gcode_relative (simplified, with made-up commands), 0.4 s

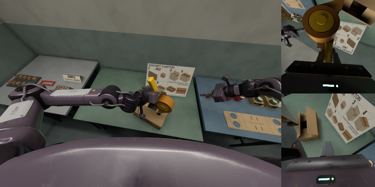R 459 -393 327, 35 50 -79, 82 -57 0, 0. L 415 -85 407, 58 -63 -52, 44 77 -45, 22. Base. Camera 125 -1 845, 54 1 -84, 2 -100 0

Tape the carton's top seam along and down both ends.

T1 G91 G1 X1.3 Y0.1 Z-0.5
T2 G91 G1 X-35.9 Y-101.2 Z-10.9 A6.1 B-3.6 C-0.4 S0.0
